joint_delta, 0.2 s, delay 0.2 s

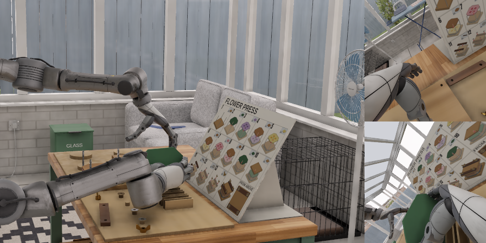R joints 34 14 -1 71 90 -49 19, 780 -108 94, 1 100 -2, 100 -1 0, 104, tips 7 -25 127, 25 122 129, 6 120 131, -11 122 126. L joints 68 30 -55 53 62 -68 36, 837 174 76, -26 -10 -96, -97 0 26, 104, tips 6 31 121, 25 -132 121, 6 -132 123, -11 -132 119. Torso joints 739. Base. Camera 274 -1629 526, 34 92 -19, 94 -34 3

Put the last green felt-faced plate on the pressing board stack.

R501515483550464509570500t499505502i499495501m500499500r500498501 Lt501487507i500517512m500518512r500518512 B500500500
